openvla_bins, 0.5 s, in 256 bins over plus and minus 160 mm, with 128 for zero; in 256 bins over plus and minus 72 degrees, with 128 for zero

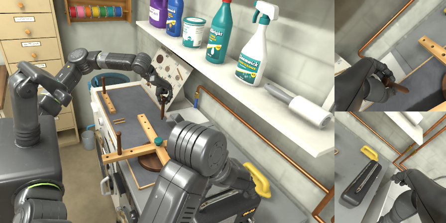R 116 186 505, -8 82 57, 89 -19 41, 96, tips 15 -12 123, 21 106 124, 4 106 125, -13 107 122, -28 104 102. L -22 -47 1072, -9 82 56, -93 14 -34, 8, tips 16 -38 125, 23 -62 123, 4 -60 121, -10 -40 66, -21 -39 60. Base. Camera 762, 8 -82 -57

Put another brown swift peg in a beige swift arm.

128 128 128 128 128 128 255 128 128 128 128 128 128 128 128 128 128 128 128 128 128 128 203 157 78 127 134 133 0 128 128 128 128 128 128 128 128 128 128 128 128 128 128 128 128 128 128
